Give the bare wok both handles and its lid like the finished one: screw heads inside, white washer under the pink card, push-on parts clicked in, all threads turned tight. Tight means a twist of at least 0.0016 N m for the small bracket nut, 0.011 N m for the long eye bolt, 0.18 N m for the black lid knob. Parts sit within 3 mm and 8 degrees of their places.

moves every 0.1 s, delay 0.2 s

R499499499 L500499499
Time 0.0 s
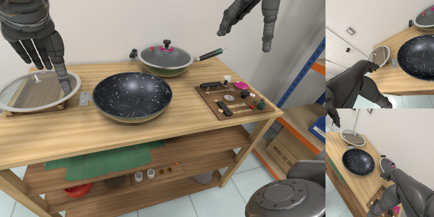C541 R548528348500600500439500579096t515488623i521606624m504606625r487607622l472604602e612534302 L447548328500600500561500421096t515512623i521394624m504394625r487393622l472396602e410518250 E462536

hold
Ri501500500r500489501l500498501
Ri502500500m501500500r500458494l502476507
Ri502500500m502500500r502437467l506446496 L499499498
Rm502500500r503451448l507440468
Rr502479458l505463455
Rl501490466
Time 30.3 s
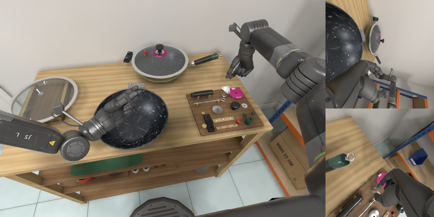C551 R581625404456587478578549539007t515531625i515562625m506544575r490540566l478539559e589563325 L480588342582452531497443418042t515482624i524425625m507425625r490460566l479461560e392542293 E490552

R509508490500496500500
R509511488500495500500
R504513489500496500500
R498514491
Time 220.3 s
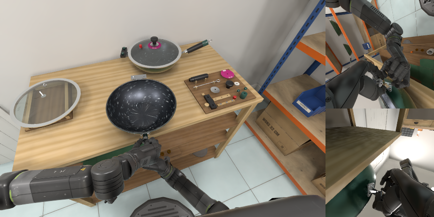C552 R484637320491416554401500484014t518527607i517568608m506543574r490540566l479539560e553630247 L486633315487547587405468503018t515472624i523441625m506437625r490457556l478458551e393598265 E490552

R500494504
R501494504
R501495503
hold
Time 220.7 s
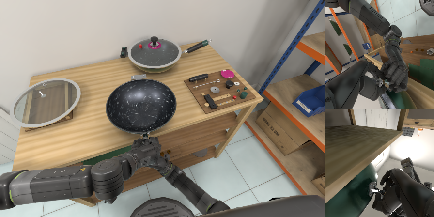C552 R484635321491416554401500484014t518527607i517568608m506543574r490540566l479539560e553630248 L486633315487547587405468503018t515472624i523441625m506437625r490457556l478458551e393598265 E490552

hold
R500499500
hold
hold
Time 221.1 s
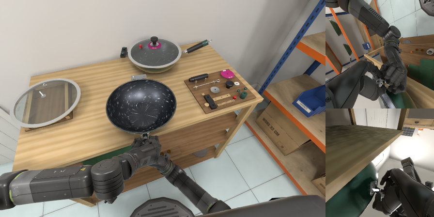C552 R484634322491416554401500484014t518527607i517568608m506543574r490540566l479539560e554630248 L486633315487547587405468503018t515472624i523441625m506437625r490457556l478458551e393598265 E490552

hold
hold
hold
hold
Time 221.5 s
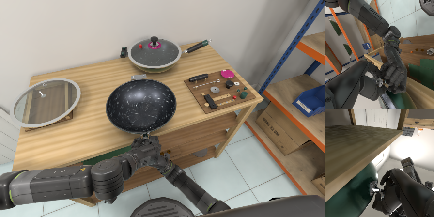C552 R484634322491416554401500484014t518527607i517568608m506543574r490540566l479539560e554630247 L486633315487547587405468503018t515472624i523441625m506437625r490457556l478458551e393598265 E490552

hold
hold
hold
hold
Lt500478493i500505498m500516493
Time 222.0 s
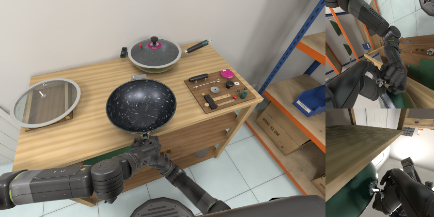C552 R484634322491416554401500484014t518527607i517568608m506543574r490540566l479539560e554630247 L486633315487547587405468503018t515472624i523441625m506437625r490457556l478458551e393598265 E490552

hold
hold
hold
hold
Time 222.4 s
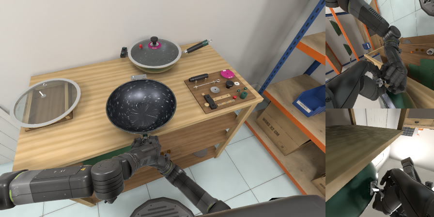C552 R484634322491416554401500484014t518527607i517568608m506543574r490540566l479539560e554630247 L486633315487547587405468503018t515472624i524442625m507437625r490457556l478458551e393598265 E490552

hold
R501500501
L500499501
R500499502
hold
L501500501
